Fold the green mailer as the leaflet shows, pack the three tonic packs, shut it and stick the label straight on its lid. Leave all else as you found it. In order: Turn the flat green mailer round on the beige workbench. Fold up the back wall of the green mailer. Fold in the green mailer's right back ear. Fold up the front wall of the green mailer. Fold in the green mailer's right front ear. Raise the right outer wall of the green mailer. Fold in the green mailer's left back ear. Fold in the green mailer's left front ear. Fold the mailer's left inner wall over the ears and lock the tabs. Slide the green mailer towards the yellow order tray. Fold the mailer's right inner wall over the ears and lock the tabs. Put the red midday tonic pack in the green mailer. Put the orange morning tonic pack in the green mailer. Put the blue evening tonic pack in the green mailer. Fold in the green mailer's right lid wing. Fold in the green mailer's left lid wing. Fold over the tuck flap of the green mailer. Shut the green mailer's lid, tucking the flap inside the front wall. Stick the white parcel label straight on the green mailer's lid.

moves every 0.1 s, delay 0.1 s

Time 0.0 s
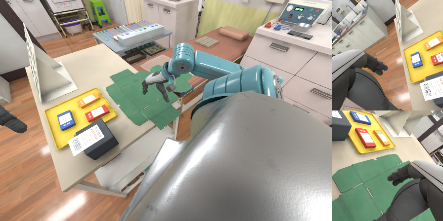C552 R487596350500600500411500546096t515488623i521606624m504606625e579566333 L429538283500600500589500454096t515512623i521394624m504394625e415495207 E438552

hold
R500497500e498503498 L501497500e497506503
R500489500e496505495 L501489499e494512508
R501482500e494501495 L501481500e494513510
R500479500e494496496 L500479500e497512510
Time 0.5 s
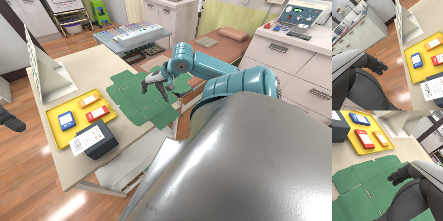C552 R486595351500600500411500546096t515488623i521606624m504606625e576571333 L427537283500600500589500454096t515512623i521394624m504394625e412503210 E438552

R500482500e494495497 L500483500e498513511
R499489500e495499497 L499491501e499519512
R500498500e497503498 Le499519510
Re498503499
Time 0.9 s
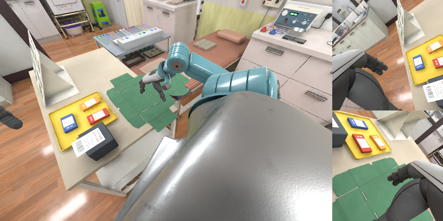C552 R484596352500600500411500546096t515488623i521606624m504606625e572576332 L425539284500600500589500454096t515512623i521394624m504394625e409515216 E438552

hold
L500499499
hold
hold
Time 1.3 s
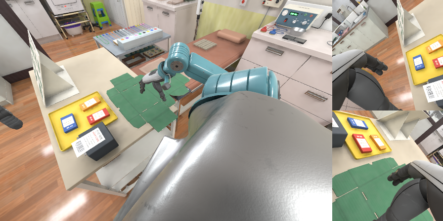C552 R484596352500600500411500546096t515488623i521606624m504606625e572576332 L425538284500600500589500454096t515512623i521394624m504394625e409516216 E438552

L499502500499502499500
L499504499499505497500e496510498
L498507497498509495500e493516495
L497511495498512494500e492521494
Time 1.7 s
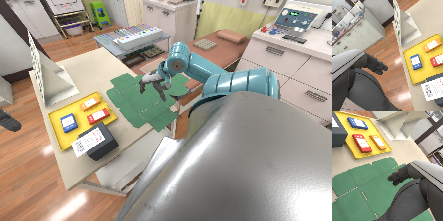C552 R484596352500600500411500546096t515488623i521606624m504606625e572576332 L425540284504600498585496448096t515512623i521394624m504394625e408519215 E438552

L496514493498515493500e490526490
L494517491498519492500e489532486
L492519489499522491500e489537483
L490521487501523492500e491542480
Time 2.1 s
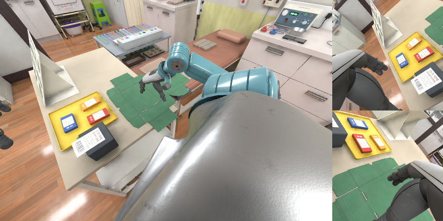C552 R484596352500600500411500546096t515488623i521606624m504606625e572576332 L422548279515599493564485425096t515512623i521394624m504394625e403532209 E438552

L487524484503524493500e493546476
L485526481505525494500e496548472
L482529478507525496500e500550468
L480531475509524499500e504549465
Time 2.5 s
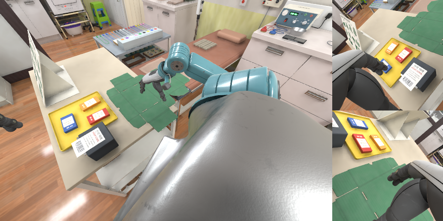C552 R484596352500600500411500546096t515488623i521606624m504606625e572576332 L417558272520598494536487408096t515512623i521394624m504394625e402552197 E438552

L479533472510522502500e509548461
L478535469510521505500e514545459
L477535466510519508500e518541457
L478536464510517511500e521537456
